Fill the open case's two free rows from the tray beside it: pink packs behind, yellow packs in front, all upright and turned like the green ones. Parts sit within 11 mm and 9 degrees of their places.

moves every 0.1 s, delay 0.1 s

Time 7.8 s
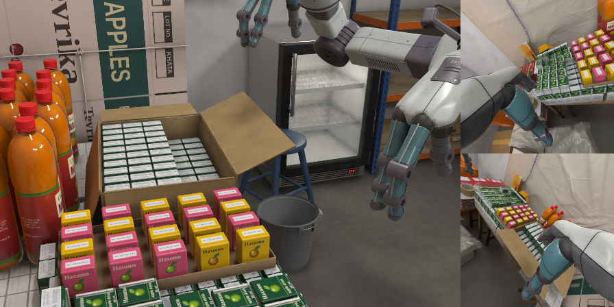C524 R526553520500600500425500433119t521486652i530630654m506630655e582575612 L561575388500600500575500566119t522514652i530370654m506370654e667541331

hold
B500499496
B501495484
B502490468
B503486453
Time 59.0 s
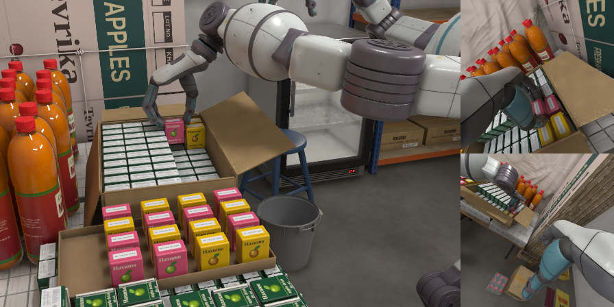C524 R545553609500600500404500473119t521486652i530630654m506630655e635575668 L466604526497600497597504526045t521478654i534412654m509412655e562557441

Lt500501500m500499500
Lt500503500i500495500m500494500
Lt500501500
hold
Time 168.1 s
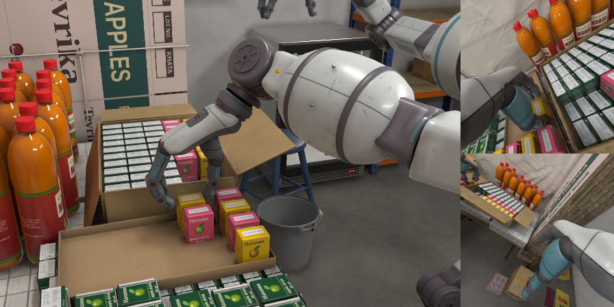C524 R545553609500600500404500473119t521486652i530630654m506630655e635575668 L482608438497600499595503531052t521479653i533406654m509406654e592567367

L498502500
hold
hold
Li500501500m500501500
Li500504500m500504500
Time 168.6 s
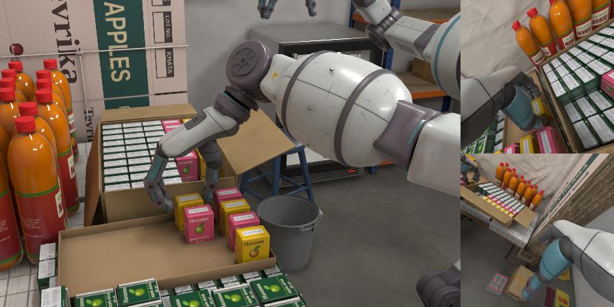C524 R545553609500600500404500473119t521486652i530630654m506630655e635575668 L482608438497600499595503531052t521478653i533406654m509406654e592567367

hold
Li500504500m500504500
Li500504500m500504500
Li500504500m500504500
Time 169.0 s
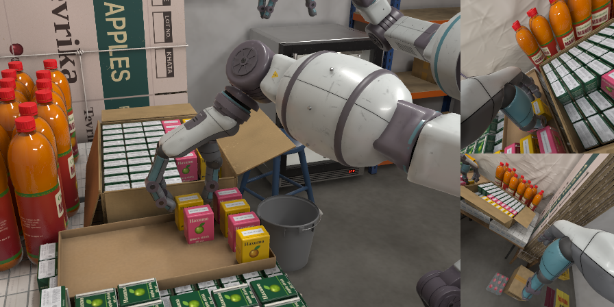C524 R545553609500600500404500473119t521486652i530630654m506630655e635575668 L482608438497600499595503531046t521478653i533412654m509411654e592567367

Li500504500m500504500
Li500499500m500501500
Lt501495499i500500499
Lt501491499i500502500m500501500
Lt501489499i500504500m500503499
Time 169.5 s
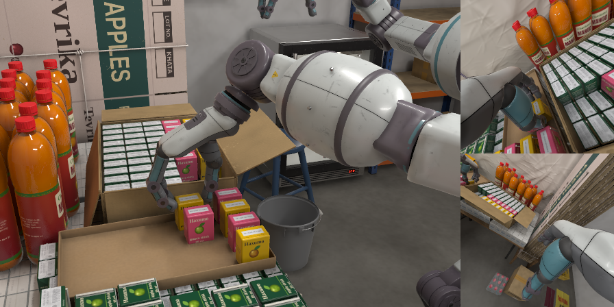C524 R545553609500600500404500473119t521486652i530630654m506630655e635575668 L482608438497600499595503531044t521477653i534412654m509413654e592567367

Lm500504499
Lt500490499i499506499m500506499
hold
hold
L500491500m500505498e500493500
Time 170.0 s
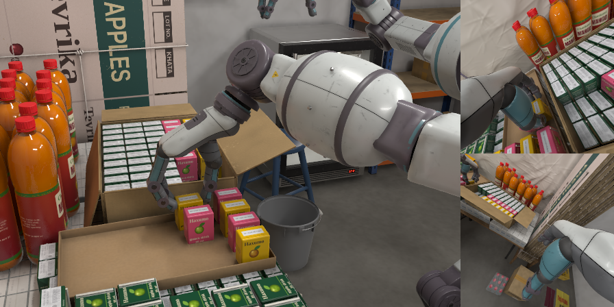C524 R545553609500600500404500473119t521486652i530630654m506630655e635575668 L482608438497600499595503531042t521476653i533413655m509414655e592567367

L500480500e500486501
L500467500
L500460502
L502465511500501500500
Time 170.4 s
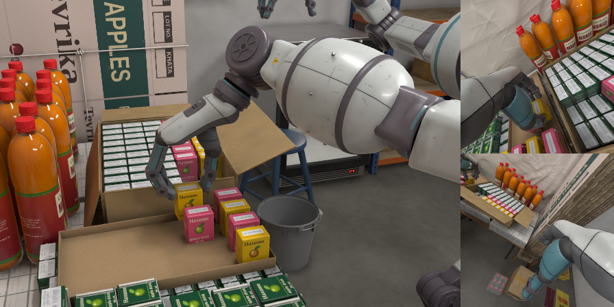C524 R545553609500600500404500473119t521486652i530630654m506630655e635575668 L482598437497600499595503531042t521476653i533413655m509414654e592560368

L502472522e491482513
L503482534500501500500
L504491542500502500500
L505498546500502499500
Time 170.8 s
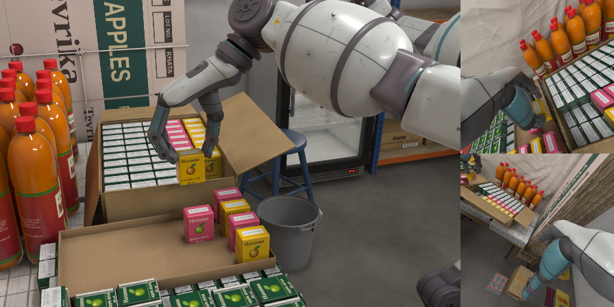C524 R545553609500600500404500473119t521486652i530630654m506630655e635575668 L483588446497600499595503530042t521476653i533413655m509414654e589555372

L505499546500502499500e484494523
Re499501500 L505501543500502500500e485494523
L505503539e486498522
L504504530500501500500e490501516
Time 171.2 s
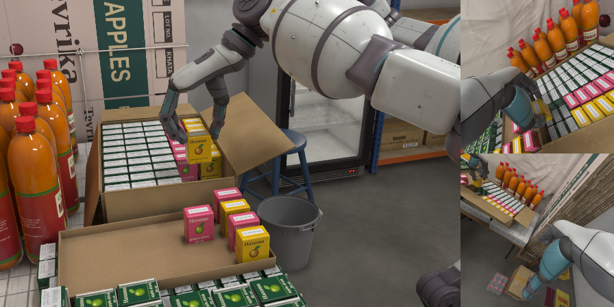C524 R544553609500600500404500473119t521486652i530630654m506630655e635575668 L485588468497600499596503526042t521476653i533413655m509414654e580553385

L503509520500501500500e493502511
L501506509e496502506
Le500501500
hold
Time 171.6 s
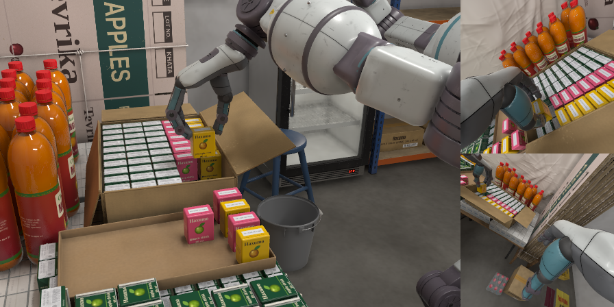C524 R545553609500600500404500473119t521486652i530630654m506630655e635575668 L486590475497600499597503526042t521476653i533413655m509414654e578554388

hold
L500513501501501500500
L500524501502501500500
L500529499
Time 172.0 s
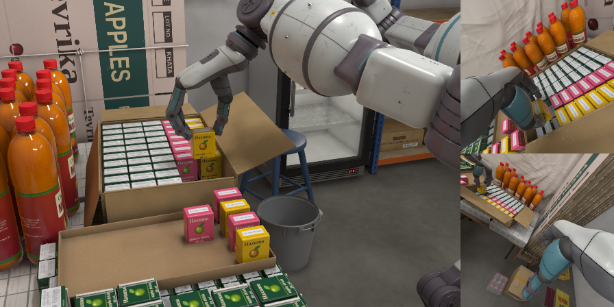C524 R545553609500600500404500473119t521486652i530630654m506630655e636575668 L486592475497600500597503525042t521476653i533413655m509414654e578556387

L500526499501500500500e501513496
L500519503e499508500
L500512506e497505504
L499506505
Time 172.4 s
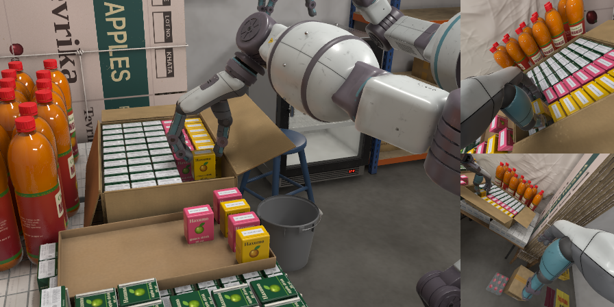C524 R545553609500600500404500473119t521486652i530630654m506630655e635575668 L486603475497600501597502525042t521476653i533413655m509414654e578562386

hold
hold
hold
Lt500495499i500502499m500502499
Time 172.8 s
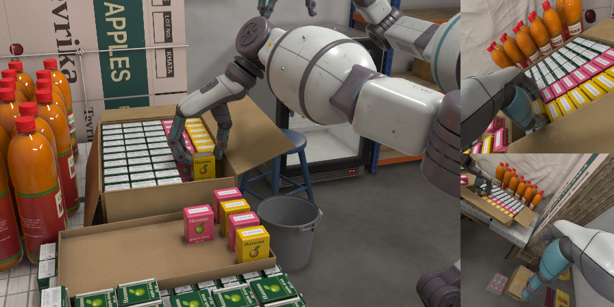C524 R545553609500600500404500473119t521486652i530630654m506630655e635575668 L486605477497600501597502525042t521476653i533414655m509414654e578563387

Lt499500500i500501500m500501500
Lt500501500i500499500m500499500
hold
Lt501500500i500498500m500499500
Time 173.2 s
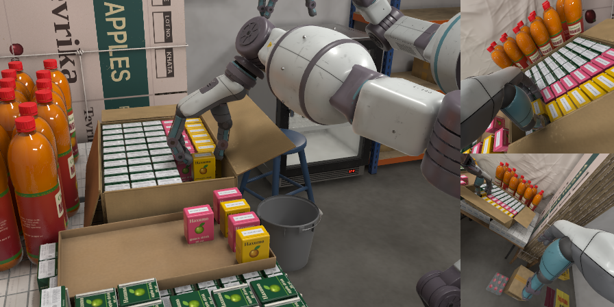C524 R545553609500600500404500473119t521486652i530630654m506630655e635575668 L486605477497600501597502525045t520478654i533412655m509412654e578563387

Lt500501500m500499500
Lt500503500i500494500m500494500
Lt500501500
hold
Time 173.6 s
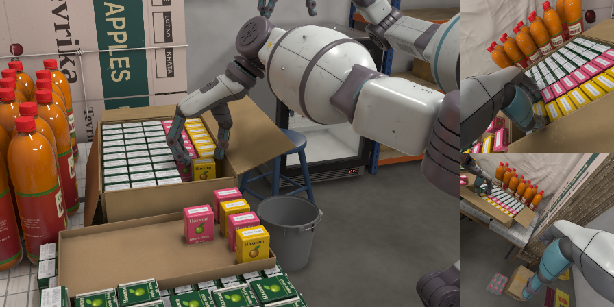C524 R545553609500600500404500473119t521486652i530630654m506630655e635575668 L486605477497600501597502525052t521480654i533407655m509408654e578562387

hold
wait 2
L500496500
L500490500
L500485495
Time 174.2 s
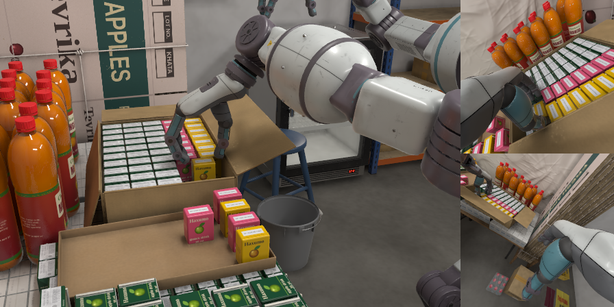C524 R545553609500600500404500473119t521486652i530630654m506630655e635575668 L486603477497600501597502525053t521479654i533406655m509406654e578562387

L501483485500499500500t501499500
L502486472
L503492461500499500500e517495475
L503497453499498500500e520497472
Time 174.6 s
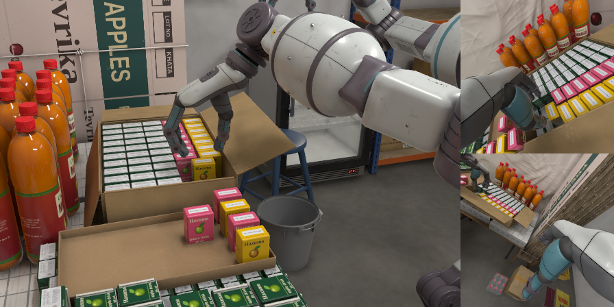C524 R545553609500600500404500473119t521486652i530630654m506630655e635575668 L487597466497600501597503526052t521478653i533406655m509406654e582560380

L503498451e521500472
L503500452500499500500e522502472
L503501453500498500500e523502473
L503501454
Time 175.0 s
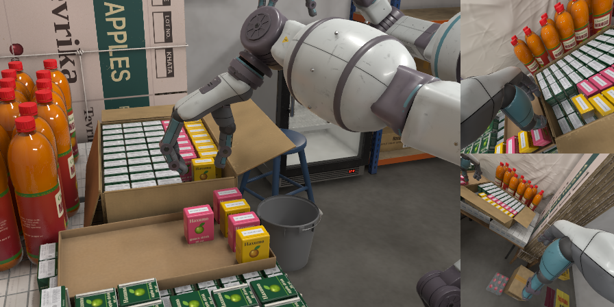C524 R545553609500600500404500473119t521486652i530630654m506630655e636575668 L488597445497600500596503528052t521478653i533406655m509406654e592560367

L502502457499499500500
L502507464499499499500
L501510475
L501509486500499500500
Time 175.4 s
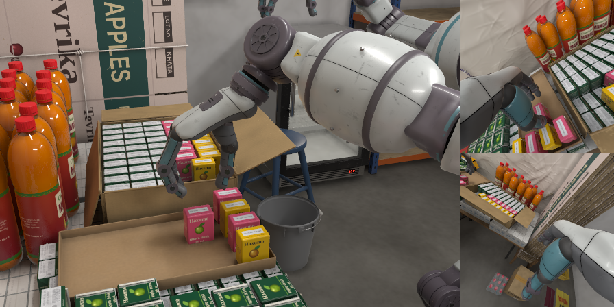C524 R545553609500600500404500473119t521486652i530630654m506630655e636575668 L489599430497600500596503529052t521478653i533406655m509406654e598562361

hold
L500500500
hold
hold
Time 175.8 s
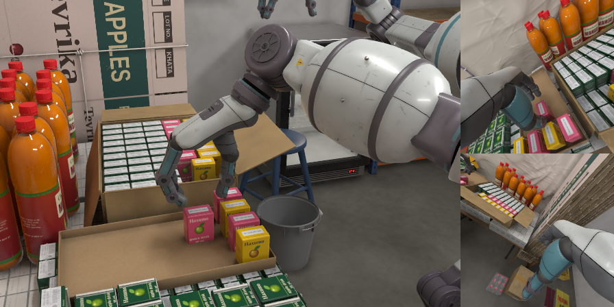C524 R545553609500600500404500473119t521486652i530630654m506630655e636575668 L489601428497600500595503530052t521478653i533406655m509406654e600564359

L495508498e497499502
L492515497
L494516498
L497512500
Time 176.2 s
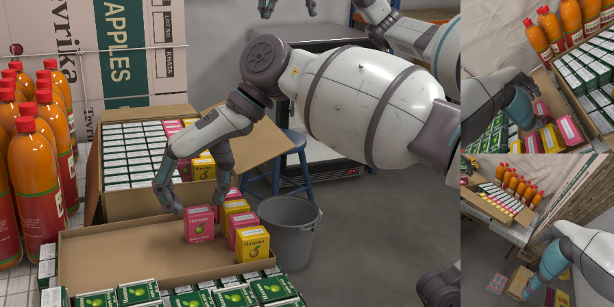C524 R544553609500600500404500473119t521486652i530630654m506630655e635576668 L487605427497600499595503530052t521478653i533406655m509406654e600565359

L498510499
L496507499
L497504499
hold
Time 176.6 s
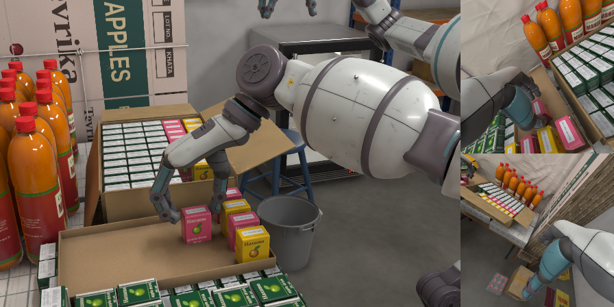C524 R545553609500600500404500473119t521486652i530630654m506630655e635576668 L485608427497600499595503530052t521479654i533406655m509406654e599567359

hold
L500500500
Lt500499500i500502500m500502500
Li500505500m500505500
hold
Li500505500m500505500
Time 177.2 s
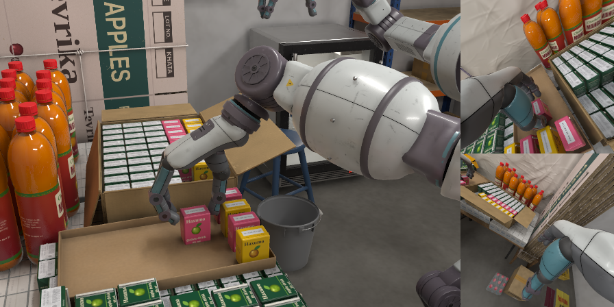C524 R545553609500600500404500473119t521486652i530630654m506630655e635576668 L485608427497600499595503530050t522478654i533408655m509409654e599567360

Li500505500m500505500
Li500505500m500505500
Lt500498500i500501500m500501500
Lt500493499i500501499m500501499
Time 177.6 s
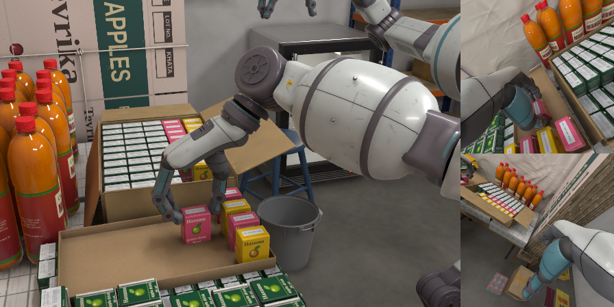C524 R545553609500600500404500473119t521486652i530630654m506630655e635576668 L485608427497600499595503530045t521479654i534414655m509414655e599567360

Lt500489498i500502499m500502499
Lt501489498i500504499m500504498
hold
Lt501491499i499506499m499506499
Lm499505499
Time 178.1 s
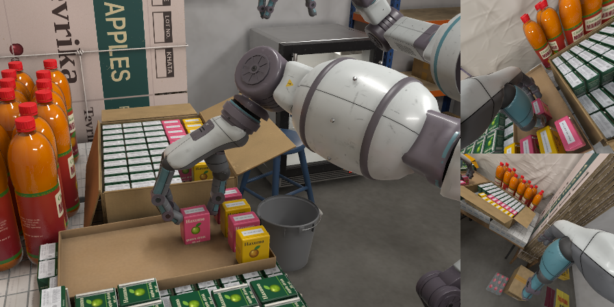C524 R545553609500600500404500473119t521486652i530630654m506630655e635576668 L485609427497600499595503530042t522476653i534413654m509414654e599567360

hold
hold
L500490500
L500479500
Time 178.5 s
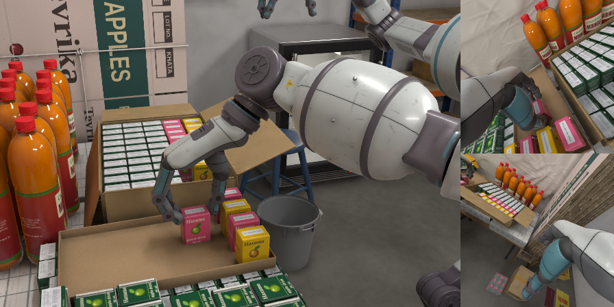C524 R545553609500600500404500473119t521486652i530630654m506630655e635576668 L485607427497600499595503530042t522477653i533414654m509414654e599566360

L500468500e500482502
L500462502499500501500
L499462511499500503500
L498473522498501504500
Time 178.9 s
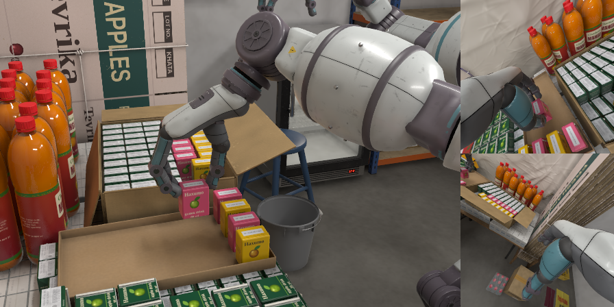C524 R545553609500600500404500473119t521486652i530630654m506630655e636575668 L485593429495600499595505530042t521477653i533414654m509414654e598559361

L495482534498501505500e486491515
L494492543498501506500e482492520
L493498546498502507500e481497521
L494498546498502507500e481499522
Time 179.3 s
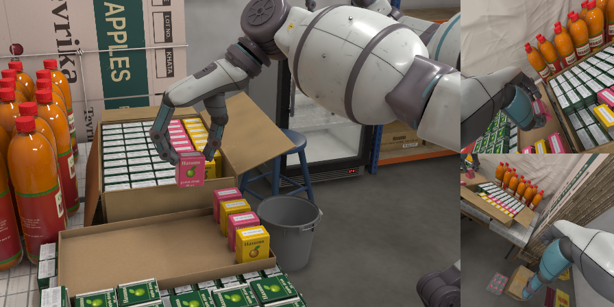C524 R545553609500600500404500473119t521486652i530630654m506630655e636575668 L483588443488599496595513528042t522477653i533414654m509414654e593557367

L495502545498501506500e481500523
L494500545498501507500e481498525
L495501543498502506500e482499525
L495502539499502506500e484501523
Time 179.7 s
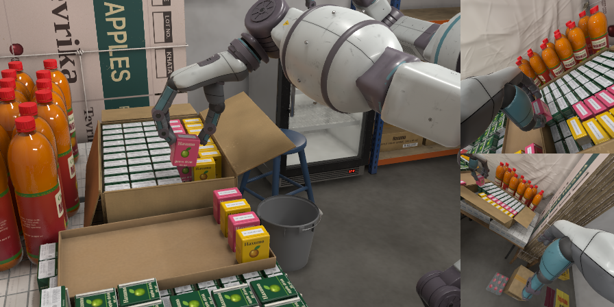C524 R545553609500600500404500473119t521486652i530630654m506630655e635575668 L480588465477597494594524525042t522477653i533414654m509414654e583556380

L496504530499501505500e488501518
L498505521499501503500e491501514
L499502510
L500501503501500501500
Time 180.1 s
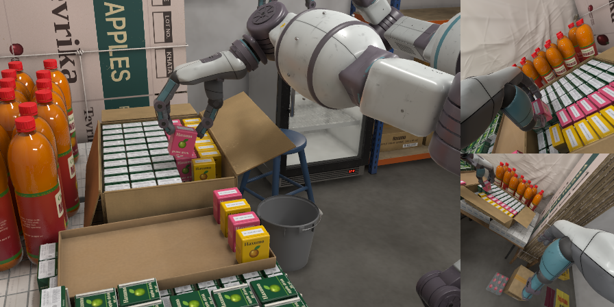C524 R545553609500600500404500473119t521486652i530630654m506630655e635575668 L478589474472596493593529524042t522477653i533414654m509414654e579556386

L500500500
hold
L500501500
L499509500499501500500
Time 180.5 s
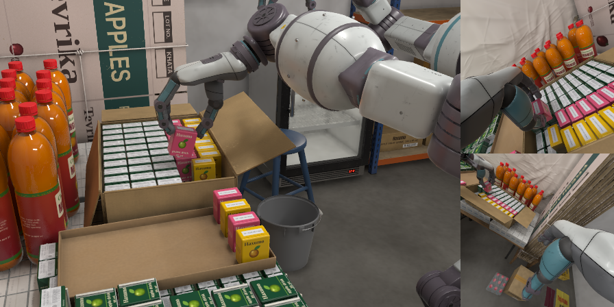C524 R545553609500600500404500473119t521486652i530630654m506630655e635575668 L478590474471596493592529524042t522477653i533414654m509414654e579557386

L500517499499502500500
L503514500
L508506501500500499500
L512500503501500498500
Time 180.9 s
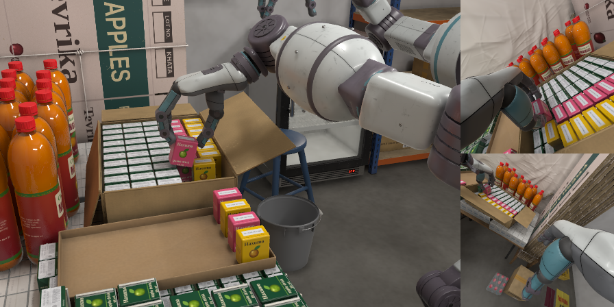C524 R544553609500600500404500473119t521486652i530630654m506630655e635575668 L479595474472596493593529523042t522477653i533414654m509414654e579560385

L513500504501500495500e501497499
L502502501502500490500e497494506
L491503498504500485500
L488510497504500485500
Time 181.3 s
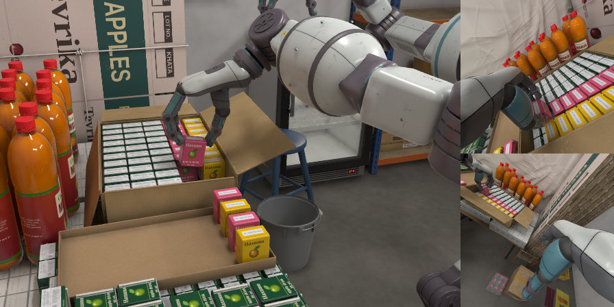C524 R545553609500600500404500473119t521486652i530630654m506630655e635575668 L481596475485599497596515523042t522477653i533414654m509414654e578559387

L490516498503500488500
L493519501502500493500
L496516503
L499509502500500500500
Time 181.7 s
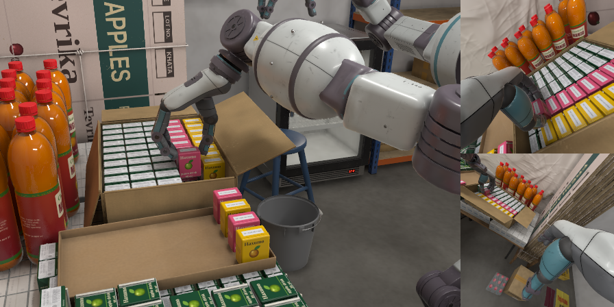C524 R545553609500600500404500473119t521486652i530630654m506630655e635575668 L478603476497600500597503523042t522477653i533414654m509414654e576563390

L500503501
Lt500490499
hold
Lt500492499i500503499m500503499
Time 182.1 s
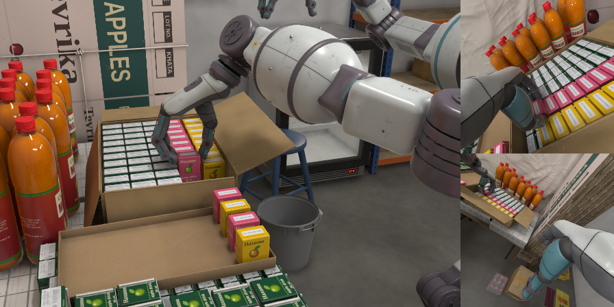C524 R545553609500600500404500473119t521486652i530630654m506630655e635575668 L478604476497600500597503524042t521477653i533414654m509414654e576563391

Lt500497500i500501500m500501500
Lt501500500i500499500m500499500
Lt500501500
Lt500501500i500499500m500499500
Lt500501500i500499500m500499500
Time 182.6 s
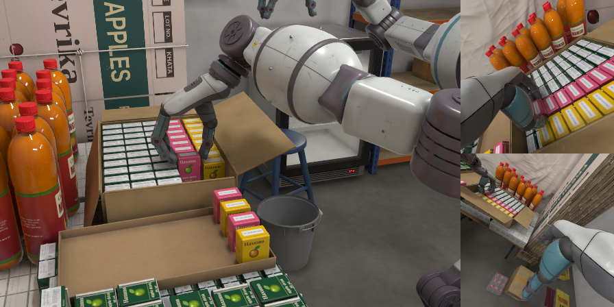C524 R545553609500600500404500473119t521486652i530630654m506630655e635575668 L478604476497600500597503524045t521478653i533412654m509413655e576563391

Lt500503500i500497500m500497500
Lt500502500i500495500m500494500
Lt500500499i500495500
Lt500498500
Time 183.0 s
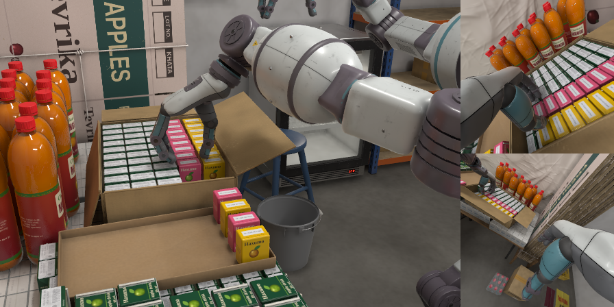C524 R545553609500600500404500473119t521486652i530630654m506630655e635575668 L478604476497600500597503524052t521480653i534408655m509408655e576563391

hold
Lm500499500
L500498500
L500493500e500492501
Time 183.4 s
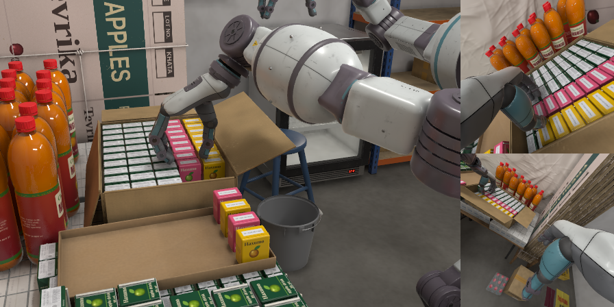C524 R545553609500600500404500473119t521486652i530630654m506630655e635575668 L478604476497600500597503524052t521478653i534406655m509406655e576563391

L501487498
L505485490
L511487480500499499500
L517491468
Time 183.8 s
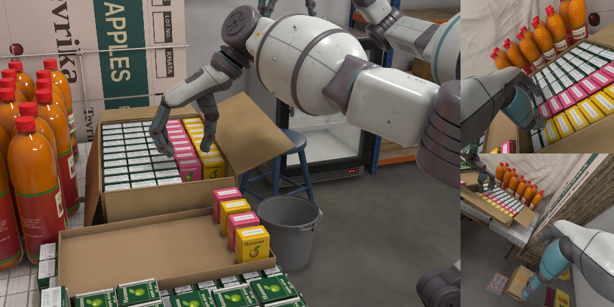C524 R545553609500600500404500473119t521486652i530630654m506630655e635575668 L481598472497600499597503524052t521478654i534406655m509406655e578560387

L521495460500499500500e523498465
L523499456500498500500e527499462
L523499456e528501464
L523500456500499499500e530504464
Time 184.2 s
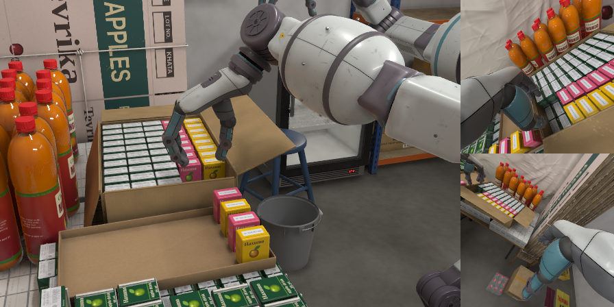C524 R545553609500600500404500473119t521486652i530630654m506630655e635575668 L489597456497600499596503526052t521478654i534406655m509406655e586560375

L523500456500498499500e531502466
L523501456e532502468
L523499457500499500500e534502469
L523500457500499500500e534504471
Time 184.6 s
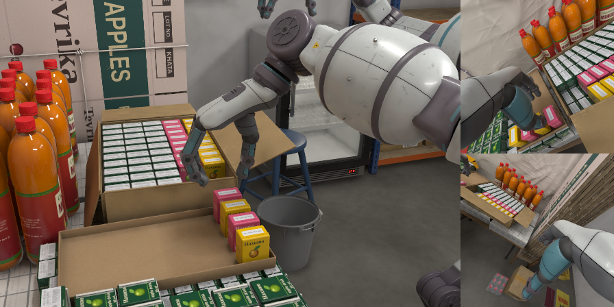C524 R545553609500600500404500473119t521486652i530630654m506630655e635575668 L499597436497600499596503528052t521478654i534406655m509406655e599561360

L522500457500498499500e535502473
L521501459
L519503464500499500500
L515510472500499499500
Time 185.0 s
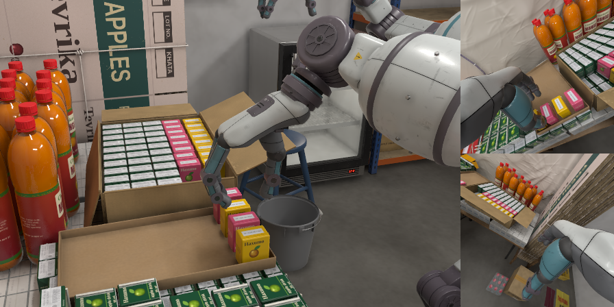C524 R545553609500600500404500473119t521486652i530630654m506630655e636575668 L508597418497600499595503530052t521478654i534406655m509406655e615562348

L509510482
L504507491
hold
hold
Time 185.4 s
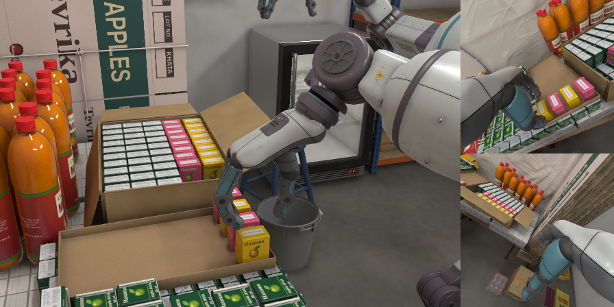C524 R545553609500600500404500473119t521486652i530630654m506630655e636575668 L512600411497600499595503530052t521478654i534406655m509406655e623565343

hold
L496509499
L493517498e499505500
L495520499500499500500e499505500
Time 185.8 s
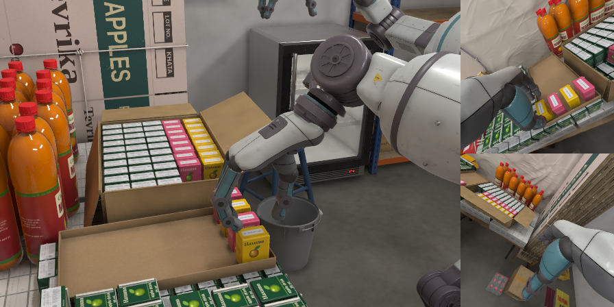C524 R545553609500600500404500473119t521486652i530630654m506630655e636575668 L511604411498600499595502530052t521478654i534406655m509406655e622566343

L498516500
L500509500
hold
L500500500
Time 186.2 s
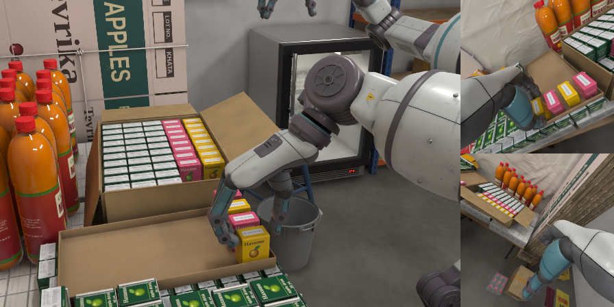C524 R545553609500600500404500473119t521486652i530630654m506630655e635575668 L510608411497600499595503531052t521478654i534406655m509406655e622568343

hold
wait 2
Lt500496500i500503500m500504500
Lt500494500i500505500m500505500
Lm500505500
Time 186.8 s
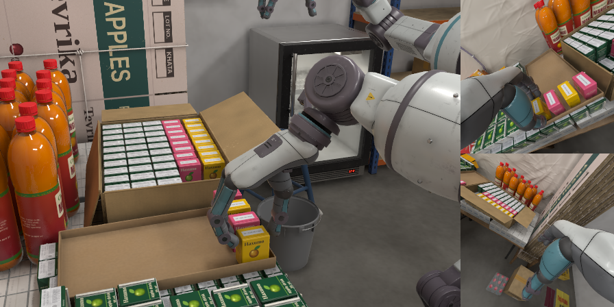C524 R545553609500600500404500473119t521486652i530630654m506630655e635575668 L510608411497600499595503531048t521477654i534408655m509408655e622568343

Lt500495500i500505500m500502500
Lt500497499i500501500m500502499
Lt500494499i500502500m500503499
Lt501491498i499503499m500505498
hold
Lt501490498i500505499m500506499
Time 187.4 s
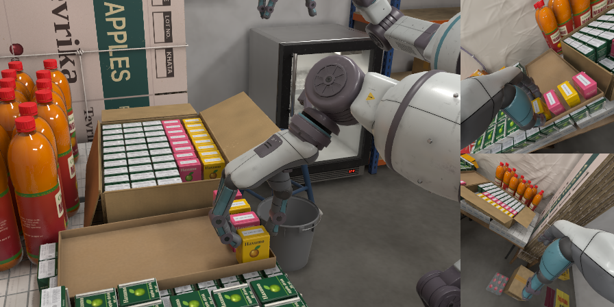C524 R545553609500600500404500473119t521486652i530630654m506630655e635575668 L510608411497600499595503531043t521474653i534410655m509410654e622568343

hold
hold
L500490500
L500479500
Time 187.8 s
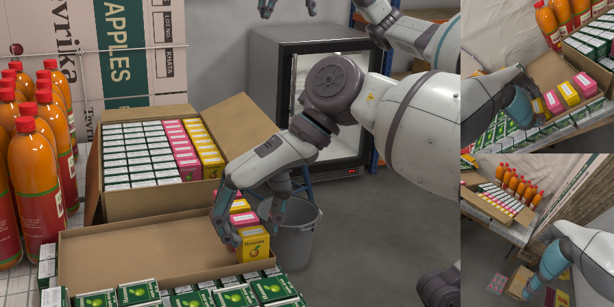C524 R545553609500600500404500473119t521486652i530630654m506630655e635575668 L510608411497600499595503531042t522473653i534411654m509411655e622568343

L500468500
L500462502e496483503
L496464511500501500500e490481507
L491470523e482483512
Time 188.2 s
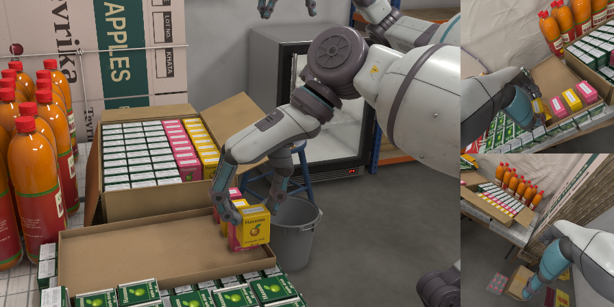C524 R545553609500600500404500473119t521486652i530630654m506630655e635576668 L510594412497600499595503531042t522473653i534411654m509411655e620561344

L487481534e472488519
L484493541499501500500e468491523
Re500500500 L482498544
L482498545500501500500
